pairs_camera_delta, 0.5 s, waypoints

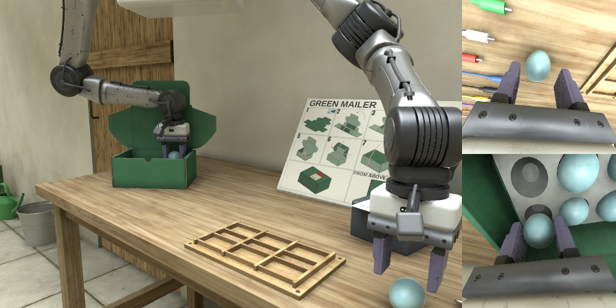R -183 5 1122, 1 97 23, -100 -2 9, 42. L 229 149 449, 0 98 19, -75 -12 64, 52. Base. Camera 291, 0 -98 -18

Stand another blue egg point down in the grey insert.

R: position x=+0 y=+29 z=+6 rotation rx=+0.0 ry=+0.0 rz=-0.1 grip=-5 | L: position x=+1 y=+34 z=+7 rotation rx=-0.4 ry=+0.5 rz=-0.3 | base forward=+0 left=+0 turn_left=+0.0
